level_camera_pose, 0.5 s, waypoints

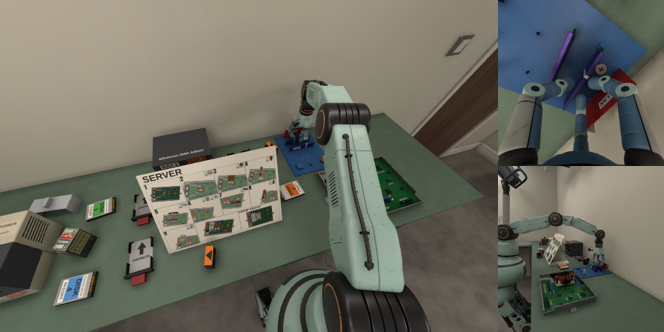R 249 649 688, 0 100 0, -28 0 96, 25, tips 0 -21 146, 18 11 145, -17 10 145. Base. Camera 695, 0 79 61, 100 0 0
R562662422500600500472500596025t500500500i500500500m500500500 B500500500

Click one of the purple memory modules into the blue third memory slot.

R562664422500600500472500596028t500501501i500500501m499501501
